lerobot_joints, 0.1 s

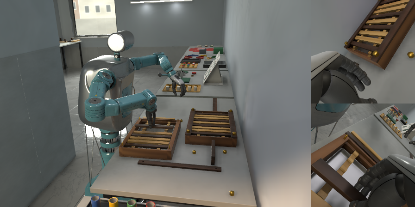R joints 61 76 -57 129 104 -63 -46, 358 -225 79, 0 0 -100, -1 100 0, 17, tips 16 29 124, 24 60 126, 6 61 125. L joints 104 61 -92 135 60 -69 61, 458 180 137, 0 0 -100, -94 34 0, 25, tips 15 -26 124, 23 -67 125, 6 -67 125. Torso joints 230. Base. Camera 699 -1574 686, -21 92 -33, 98 21 -4
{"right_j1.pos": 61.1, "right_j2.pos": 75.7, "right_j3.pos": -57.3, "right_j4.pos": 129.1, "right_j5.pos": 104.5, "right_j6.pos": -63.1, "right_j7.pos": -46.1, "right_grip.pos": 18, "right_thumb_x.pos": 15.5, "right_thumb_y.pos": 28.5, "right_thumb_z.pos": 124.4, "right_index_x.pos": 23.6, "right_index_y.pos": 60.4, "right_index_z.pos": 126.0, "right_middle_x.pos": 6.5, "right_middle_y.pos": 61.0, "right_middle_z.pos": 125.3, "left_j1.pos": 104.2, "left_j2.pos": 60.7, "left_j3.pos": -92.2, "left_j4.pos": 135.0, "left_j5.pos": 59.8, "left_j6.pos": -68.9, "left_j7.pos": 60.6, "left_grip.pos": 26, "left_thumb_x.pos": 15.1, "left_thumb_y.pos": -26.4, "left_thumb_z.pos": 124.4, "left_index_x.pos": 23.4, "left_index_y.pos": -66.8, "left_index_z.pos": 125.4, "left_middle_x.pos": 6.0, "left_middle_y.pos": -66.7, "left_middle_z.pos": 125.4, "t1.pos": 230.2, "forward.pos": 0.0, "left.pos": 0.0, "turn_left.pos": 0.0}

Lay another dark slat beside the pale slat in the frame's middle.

{"right_j1.pos": 61.0, "right_j2.pos": 75.6, "right_j3.pos": -57.4, "right_j4.pos": 129.1, "right_j5.pos": 103.7, "right_j6.pos": -63.0, "right_j7.pos": -46.2, "right_grip.pos": 3, "right_thumb_x.pos": 17.5, "right_thumb_y.pos": 43.4, "right_thumb_z.pos": 120.5, "right_index_x.pos": 22.2, "right_index_y.pos": 51.6, "right_index_z.pos": 123.1, "right_middle_x.pos": 5.7, "right_middle_y.pos": 56.2, "right_middle_z.pos": 123.1, "left_j1.pos": 104.2, "left_j2.pos": 60.7, "left_j3.pos": -92.2, "left_j4.pos": 135.0, "left_j5.pos": 59.8, "left_j6.pos": -68.9, "left_j7.pos": 60.6, "left_grip.pos": 27, "left_thumb_x.pos": 15.3, "left_thumb_y.pos": -26.5, "left_thumb_z.pos": 124.5, "left_index_x.pos": 23.3, "left_index_y.pos": -66.8, "left_index_z.pos": 125.3, "left_middle_x.pos": 6.0, "left_middle_y.pos": -66.8, "left_middle_z.pos": 125.4, "t1.pos": 230.2, "forward.pos": 0.0, "left.pos": -0.1, "turn_left.pos": 0.0}
